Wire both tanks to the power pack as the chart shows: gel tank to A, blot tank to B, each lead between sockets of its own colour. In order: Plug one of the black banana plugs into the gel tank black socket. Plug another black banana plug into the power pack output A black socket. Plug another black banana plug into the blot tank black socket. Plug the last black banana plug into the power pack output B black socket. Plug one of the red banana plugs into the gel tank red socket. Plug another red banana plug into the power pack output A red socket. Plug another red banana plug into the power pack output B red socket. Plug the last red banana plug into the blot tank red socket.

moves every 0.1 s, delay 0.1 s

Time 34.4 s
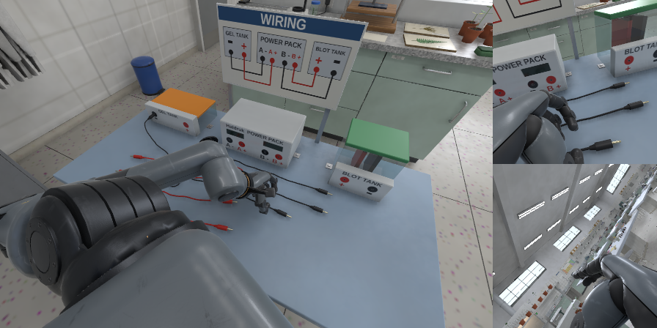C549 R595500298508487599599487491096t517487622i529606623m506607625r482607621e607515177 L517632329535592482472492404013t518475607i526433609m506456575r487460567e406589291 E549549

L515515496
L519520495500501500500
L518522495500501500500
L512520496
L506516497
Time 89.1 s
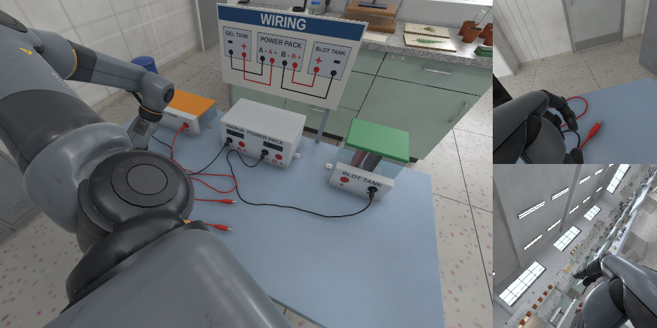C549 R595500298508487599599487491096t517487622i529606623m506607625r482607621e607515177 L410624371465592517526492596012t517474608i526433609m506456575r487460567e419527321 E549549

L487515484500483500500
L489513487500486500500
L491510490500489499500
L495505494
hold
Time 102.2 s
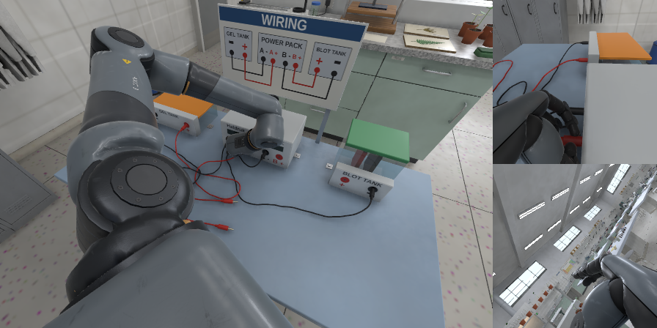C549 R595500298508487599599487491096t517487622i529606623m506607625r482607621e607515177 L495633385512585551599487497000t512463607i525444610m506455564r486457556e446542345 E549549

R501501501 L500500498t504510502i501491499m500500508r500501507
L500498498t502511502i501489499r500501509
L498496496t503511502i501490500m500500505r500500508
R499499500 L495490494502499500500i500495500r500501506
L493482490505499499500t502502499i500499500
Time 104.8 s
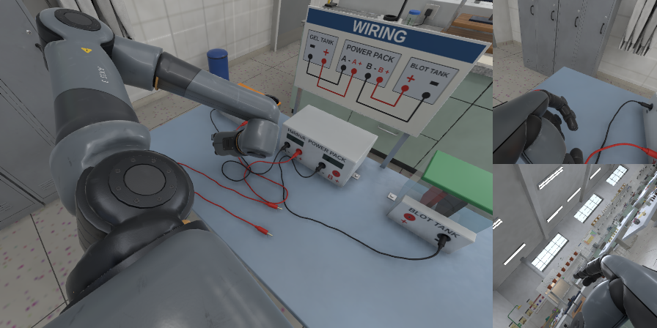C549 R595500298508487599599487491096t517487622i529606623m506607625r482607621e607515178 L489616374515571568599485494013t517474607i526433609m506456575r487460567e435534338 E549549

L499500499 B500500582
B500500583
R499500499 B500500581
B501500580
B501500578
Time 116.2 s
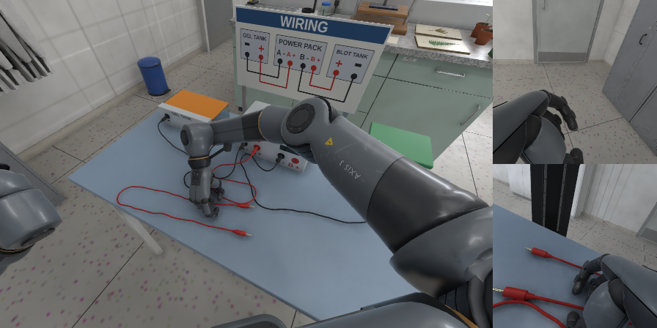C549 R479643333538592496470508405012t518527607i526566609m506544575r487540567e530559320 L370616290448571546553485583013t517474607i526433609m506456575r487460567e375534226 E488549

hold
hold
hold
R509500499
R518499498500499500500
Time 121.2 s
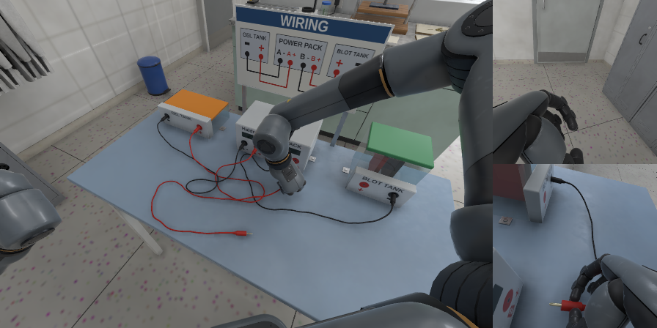C549 R531633349494588547564540434001t517532607i525554609m506545564r486543556e575525316 L370616290448571546553485583013t517474607i526433609m506456575r487460567e375534226 E488549

hold
hold
R506499512500500501500
R511499522499499501500
R512499522499499501500
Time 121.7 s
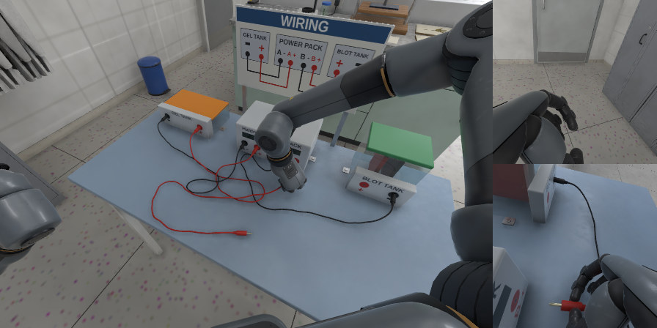C549 R533633353493588547563540434001t517532607i525554609m506545564r486543556e576525316 L370616290448571546553485583013t517474607i526433609m506456575r487460567e375534226 E488549

R509499517
R506500512
R504500509
R503500506
R502499505
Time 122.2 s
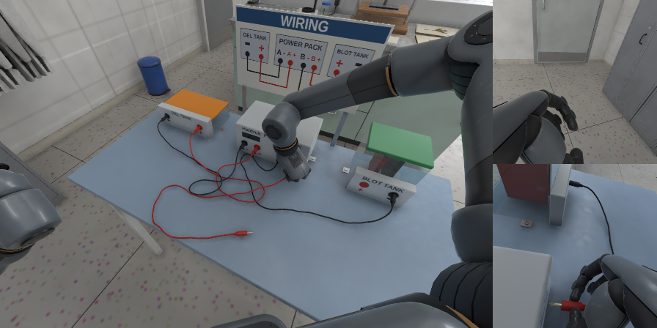C549 R537633360492589546563540434001t517532607i525554609m506545564r486543556e577527316 L370616290448571546553485583013t517474607i526433609m506456575r487460567e375534226 E488549

R502499503
R501500502
R501500501
hold
hold
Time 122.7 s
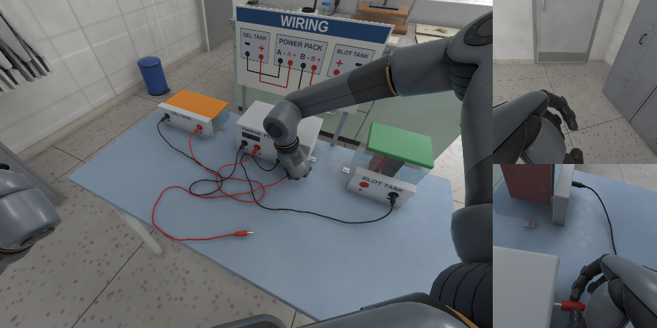C549 R537632361492589546563540434001t517532607i525554609m506545564r486543556e578528316 L370616290448571546553485583013t517474607i526433609m506456575r487460567e375534226 E488549

hold
R501500504501502500500t501506498
R502500507502503499500t501508497i499492495
R503499509503505498500t502510496i499491494
R503499510504506497500t503511495i499489493
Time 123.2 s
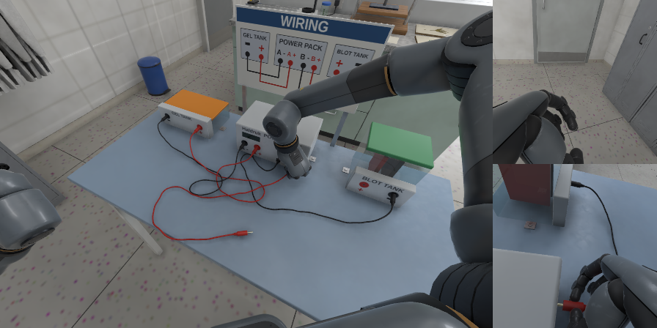C549 R538632363495588548562540432000t515533607i525554609m506545564r486543556e577528317 L370616290448571546553485583013t517474607i526433609m506456575r487460567e375534226 E488549

R502499510504505498500t504512495i499488492e491498503
R502499511503504499500t505513494i499486490
R503499512502503499500t506514494i499484489
R504499512501502500500t506517492i499481487
R504499513
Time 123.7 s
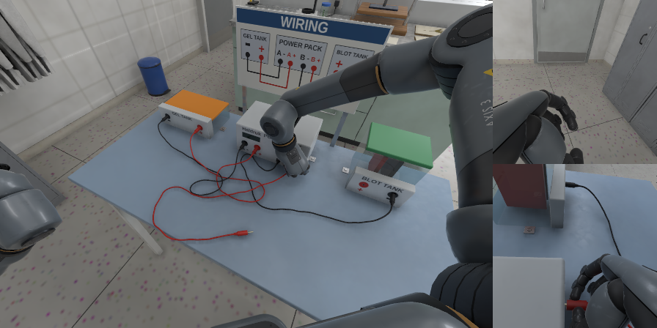C549 R539632366501586552557542429000t513535606i525556610m506545564r486543556e574528318 L370616291448571547553485583013t517474607i526433609m506456575r487460567e375534227 E488549

R504499513500501500500
hold
hold
hold
R503499511501501500500
R503499512502503500500
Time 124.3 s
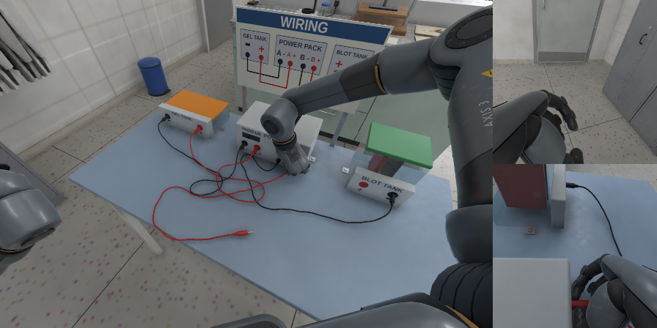C549 R539632367502586551556541428000t512537606i525556610m506545564r486543556e574528319 L370616291448571547553485583013t517474607i526433609m506456575r487460567e375534227 E488549

R503499512502504499500
R503498509502504499500t508516492i498479486
R504499509502503499500
R505500509
R505501510500500501500
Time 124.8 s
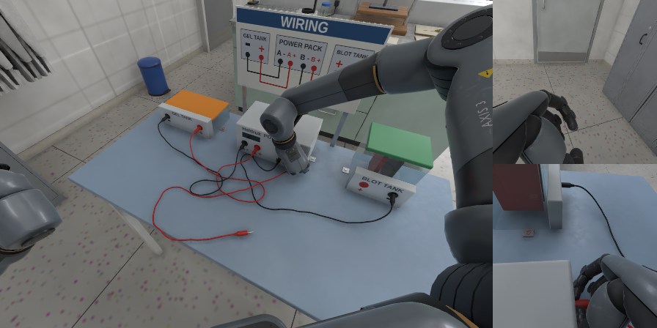C549 R540632367506585553553542426000t511538606i525556610m506545564r486543557e573529319 L370616291448571547553485583013t517474607i526433609m506456575r487460567e375534227 E488549

R504501511499500501500
hold
R504500512500500500500
hold
hold
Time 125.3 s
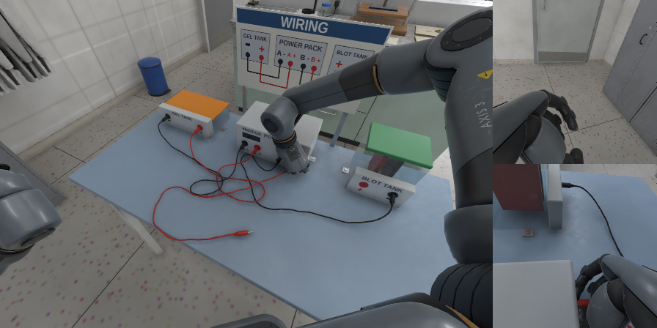C548 R540632368505586551552541425000t511538606i525556610m506545564r486543557e574529319 L370616291448571547553485583013t517474607i526433609m506456575r487460567e375534227 E488549

R502501505i499480487
R500501500t507509495i499486490m500499502r500499502
R500501499t506498500i500500496m500500506r500499505
R499501499t504490502i501510498m500499510r500498509
R499499498t504489502i501512499m500500509r500498509
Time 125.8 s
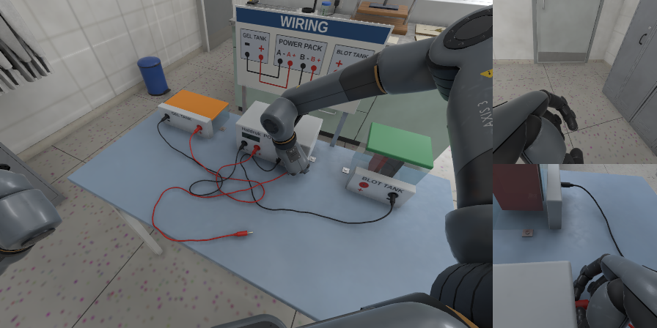C549 R539632366505585552552542426000t512536606i525556609m506544567r487542560e573529318 L370616290448571546553485583013t517474607i526433609m506456575r487460567e375534226 E488549

R499496497t503488503i501512501r500499507
R496488493501502498500t505489502i500505501r500500503
R490480486502504497500t506492500i500501500m500500501
R479476475500507496500t504497499i500498500r500500499
R470476466497511494500t500502499
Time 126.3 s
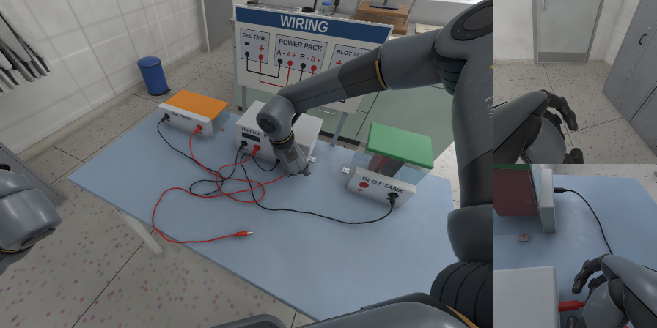C549 R537627362508584553551542425017t518522609i526568609m506544575r487540568e573525317 L370616290448571546553485583013t517474607i526433609m506456575r487460567e375534226 E488549

R464479463495513494500t498504499
R462484462494514495500e471495504
R462491461494514495500
R462497460494514496500
R462504460493515496500t500501500
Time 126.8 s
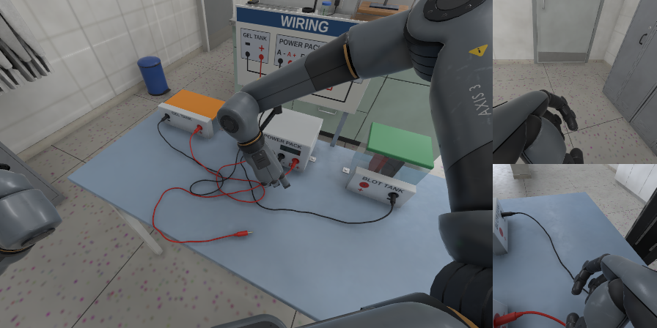C549 R520618342528586543536532412014t517525607i526566609m506544575r487540567e559521318 L370616290448571546553485583013t517474607i526433609m506456575r487460567e375534226 E488549

R462509461493515496500
R463514462493514497500
R464517463493513498500
R465521464493513498500
R466522465494513499500
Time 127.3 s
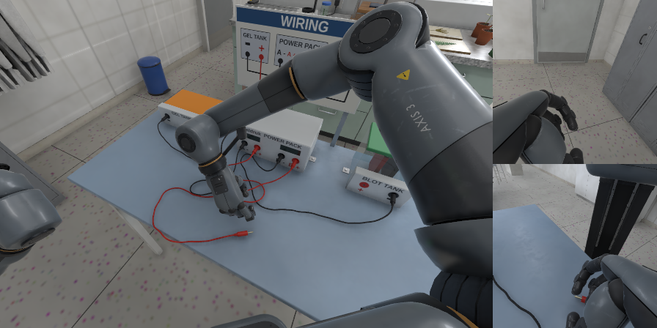C549 R500623321543587523513519403013t518526607i526566609m506544575r487540567e543531321 L370616290448571546553485583013t517474607i526433609m506456575r487460567e375534226 E488549

R472519471495511499500
R479515478496508500500
R488509488
R497503496499501501500
hold
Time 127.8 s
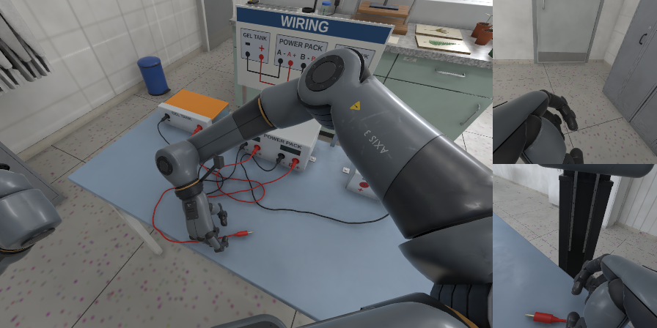C549 R487632306548588508497511401013t518526607i526566609m506544575r487540567e534542321 L370616290448572546553485583013t517474607i526433609m506456575r487460567e375534226 E488549

hold
R508507503500499503500
R517514506499498505500
R522519508498498506500e519504504
R521521508499498506500
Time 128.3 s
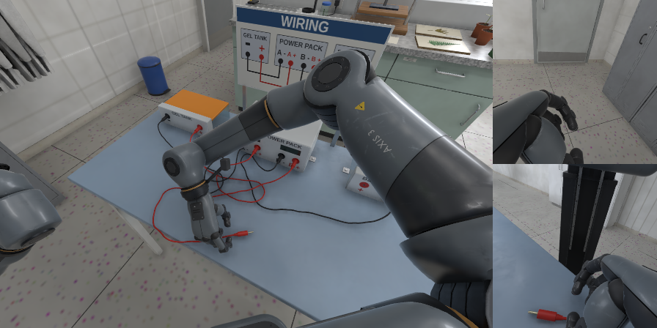C549 R491635308544590508498510401013t518526607i526566609m506544575r487540567e538543322 L370616290448572546553485583013t517474607i526433609m506456575r487460567e375534226 E488549

R515520505499499504500
R507515502
R502509501
hold
hold
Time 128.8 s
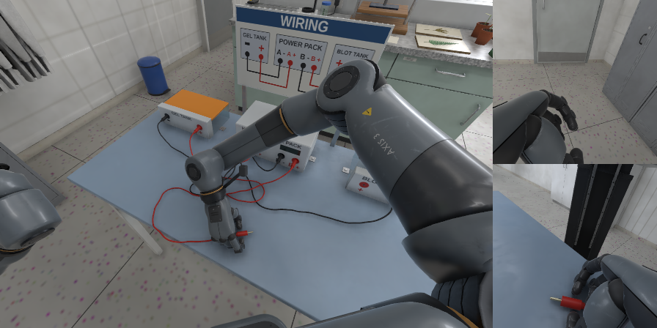C549 R497644310538592507499508400013t518526607i526566609m506544575r487540567e543547323 L370616290448571546553485583013t517474607i526433609m506456575r487460567e375534226 E488549

hold
Rt500502500i500498500
Rt499504500i499495500
hold
Rt499503501i499496501
Rt500502501i500496501
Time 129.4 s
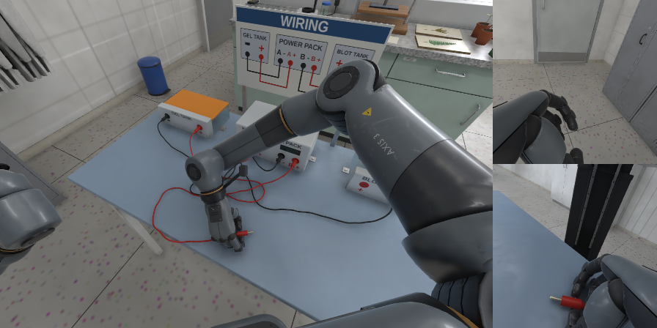C549 R497644310538592507499508400007t517529607i525562609m506544575r487540567e543547323 L370616290448571546553485583013t517474607i526433609m506456575r487460567e375534226 E488549

Ri500495500
Rt500502501i500495500
Rt500503500i500495499
R501501499t499501501i500499500
Rt500502499i500497498m500500499r500500499
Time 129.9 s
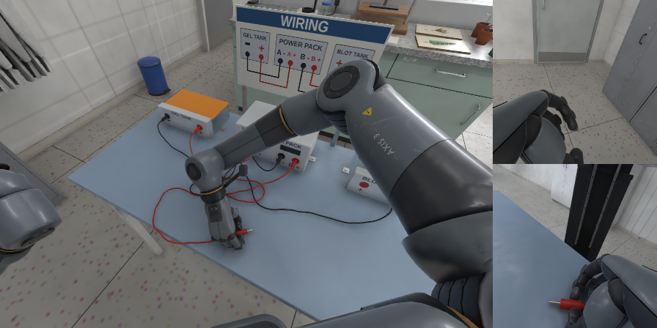C549 R497643310538592507499508400003t518531607i525556609m506544575r487540567e543546323 L370616290448571546553485583013t517474607i526433609m506456575r487460567e375534226 E488549

Rt500506497i499494496m500500497r500500497
Rt501509496i499491494
R501499500i499492496m500500497r500500497
R503489500500499501500t501509497i499491496m500500497r500500497
R508479501500497502500t501508498i499493497m500500497r500500497
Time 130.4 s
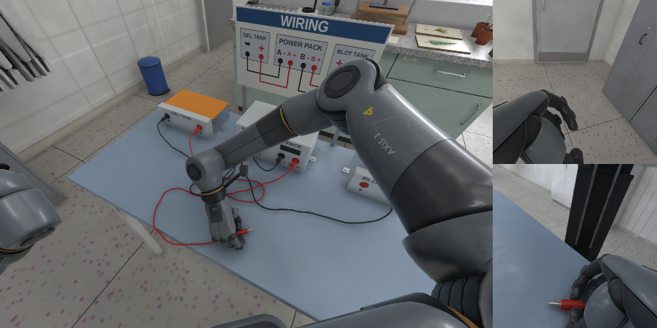C549 R497643310538592507499508400000t517532606i525555608m506544572r487540563e543546323 L370616290448571546553485583013t517474607i526433609m506456575r487460567e375534226 E488549

R522472503499494506500t501505499i499496498m500500497r500500497
R536471504498491509500t502504499i500497498m500500497r500500497
R544472506497488511500i500496498m500500497
R547474507496487512500t502505498i500495498m500500497r500501497
R548477507495487510500t502506498i500494497m500500497
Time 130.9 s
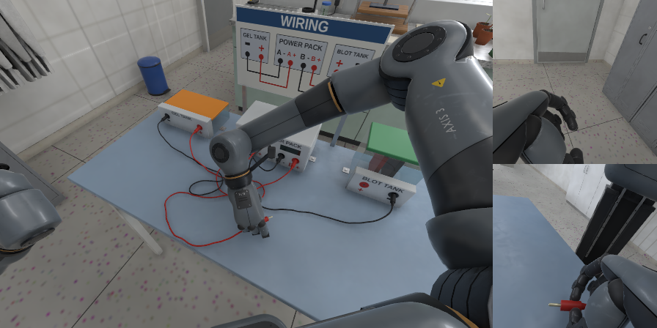C549 R513629312522597509514506401001t517532607i525555608m506544567r487540559e561534322 L370616290448571546553485583013t517474607i526433609m506456575r487460567e375534226 E488549

R549479506496486508500t501508497i499493496e548482479
R550483507497486505500t502509496i500492495m500501498r500501499e541484478
R551488507499486501500i499491495e535488478
R552495507501486497500r500502499e528491480
R551499507503485495500t502510496i499490495
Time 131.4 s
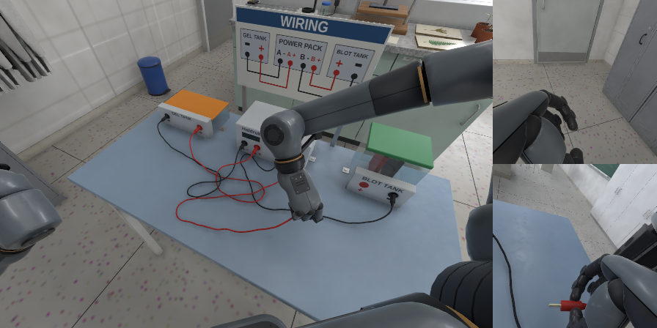C549 R539620316510599508538504408001t516533607i525554608m506545564r487542557e587526311 L370616290448571546553485583013t517474607i526433609m506456575r487460567e375534226 E488549

R549504507505486492500e521499484
R547508506508487490500e519504486
R545511506509488489500e518505487
R543512506510488489500e517508487
R542516508510489491500
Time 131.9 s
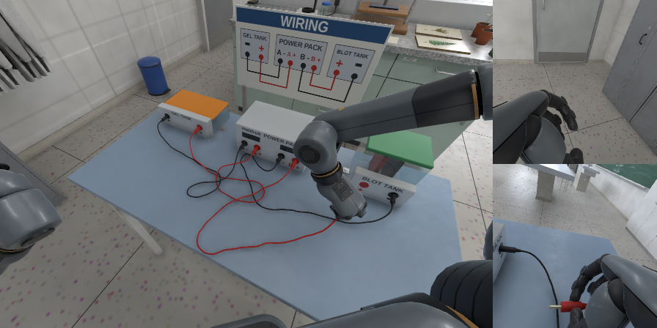C549 R565623321520595524560507421000t515533607i525554609m506545564r486543556e599525302 L370616290448571546553485583013t517474607i526433609m506456575r487460567e375534226 E488549

R540519510508490493500e517510487
R530521510503493497500e512512492
R518520510499496500500
R508512507498498501500
hold
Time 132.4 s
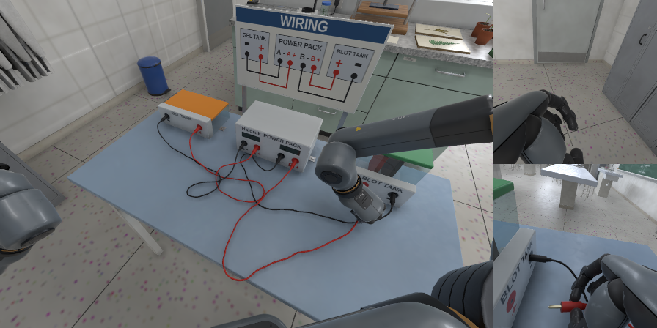C549 R580633326521592533571509430000t515533607i525554609m506545564r486543556e606531297 L370616290448571546553485583013t517474607i526433609m506456575r487460567e375534226 E488549

Rt503509497i499492495
Rt503506498i500495497
R501500500t503505498
R504500507499504500500t503505498
R507499514497507501500
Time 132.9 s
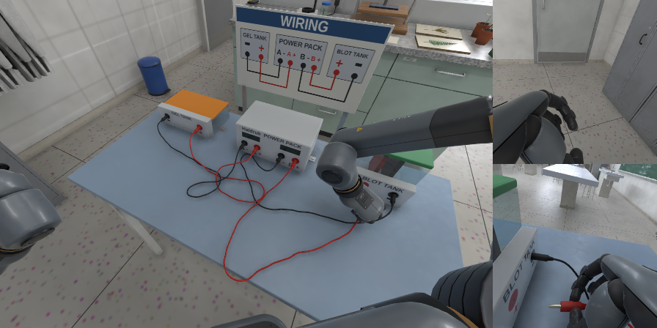C549 R581633327521592533571509430001t516532608i525554609m506545564r486543556e606531297 L370616290448571546553485583013t517474607i526433609m506456575r487460567e375534226 E488549

R508498515497507502500
R507499512497506502500
R504499507499504501500
R501500503
hold
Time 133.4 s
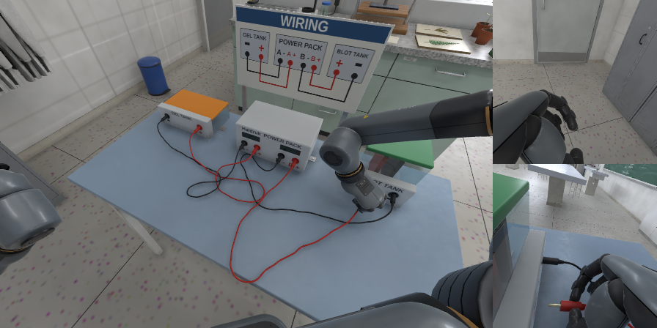C549 R584632332522594527562507422001t516532608i525554609m506545564r486543556e606532297 L370616290448571546553485583013t517474607i526433609m506456575r487460567e375534226 E488549

hold
R501499503500497500500
R503500506500495500500
R503500506500496500500
R503500506
R503500505
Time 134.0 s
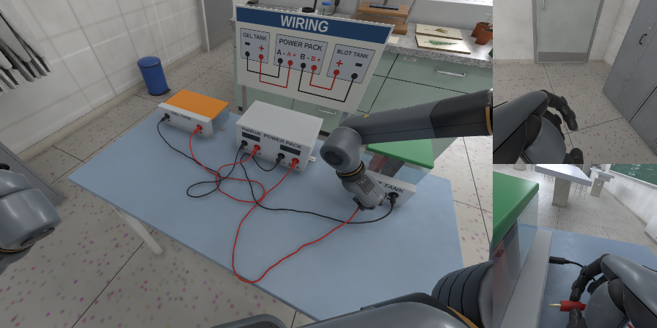C549 R585633334521594528566507425001t516532608i525554609m506545564r486543556e606532297 L370616290448571546553485583013t517474607i526433609m506456575r487460567e375534226 E488549

R502500504
R502500503
R501500502
R501500501
hold
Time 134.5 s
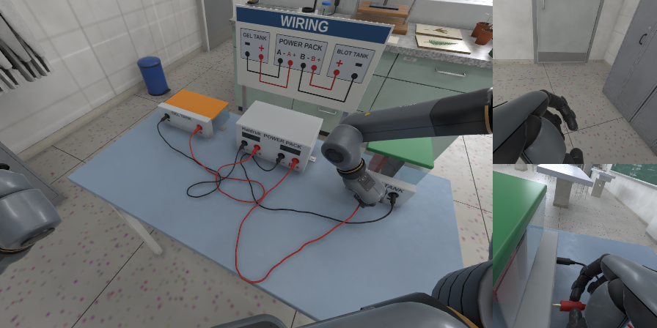C549 R586633336521594528566507425001t516532608i525554609m506545564r486543556e606532298 L370616290448571546553485583013t517474607i526433609m506456575r487460567e375534226 E488549

hold
R501499504502501499500t501506498r500499501
R502499507503502498500t501509496i499492495
R502500509505503497500t502510496i499491495
R503501510506503497500t503511495i499489493
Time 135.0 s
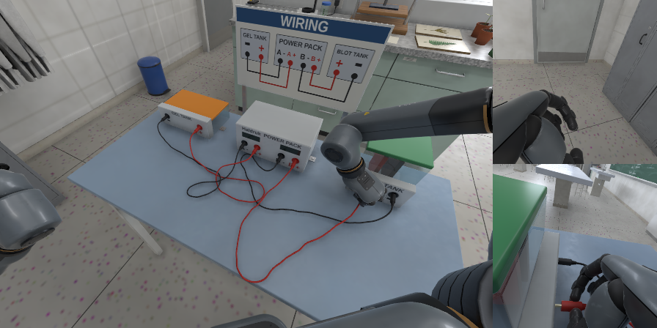C549 R586632338523593529565508425001t515533607i525554609m506545564r486543557e605532298 L370616290448571546553485583013t517474607i526433609m506456575r487460567e375534226 E488549

R503501510505503497500t504513495i499488492
R502500510504503498500t505514494i499486491r500501499
R502500511502503499500t506516493i499484490
R503500511t507517492i499482488
R504500512501501500500
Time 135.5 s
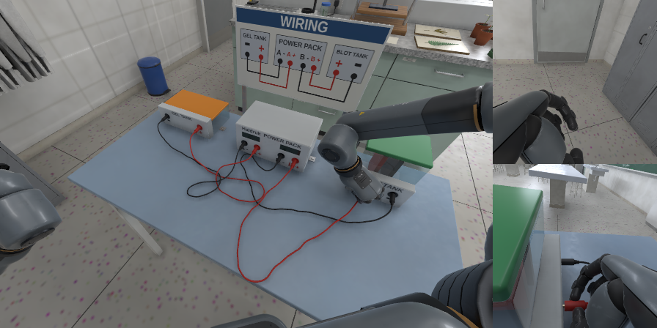C549 R587632341528590534561510422000t513535606i525555609m506545564r486543556e604533301 L370616291448571547553485583013t517474607i526433609m506456575r487460567e375534227 E488549

R504500512501501500500i499481487
R503501511t508516491i498480486
L500500501
hold
hold
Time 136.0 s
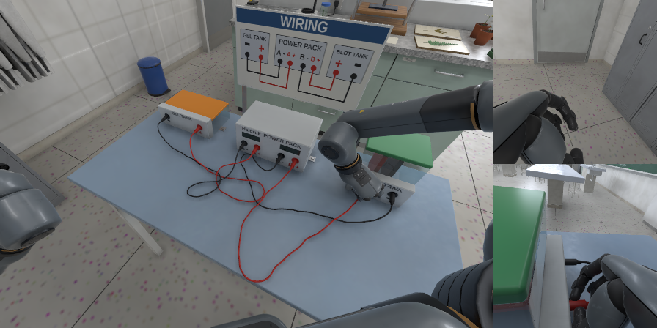C549 R588632342529589534560511421000t512537606i525555610m506545564r486543556e604533302 L370616291448571547553485583013t517474607i526433609m506456575r487460567e375534227 E488549

R501501504t508516492i498481487 L501501503
R500501500t505507500i499489497m500499502r500499502
R499501499t501488510i501512509m500500506r500499505
R499500499t500473513i502527511m500499510r500497508
R499500500t503472511i503534510r500499507
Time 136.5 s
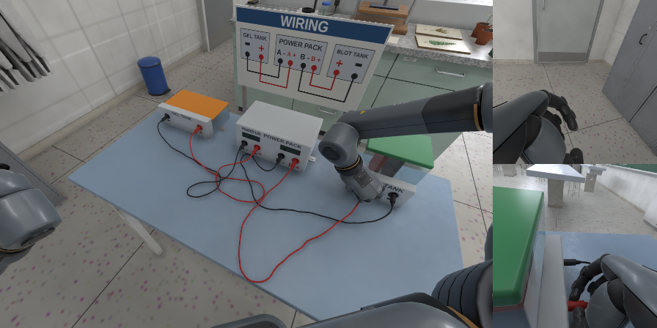C549 R588632341529589535560511421000t512536609i525556613m506544566r487542558e604532300 L370616290448571546553485583013t517474607i526433609m506456575r487460567e375534226 E488549

R499498498t502478505i502525504m500500505r500499505
R497490495501500499500t505481502i501510501m500500503r500500503
R493483491502500498500t507482501r500499502
R486476484t508486501i500499500m500500501
R481472478t505495500
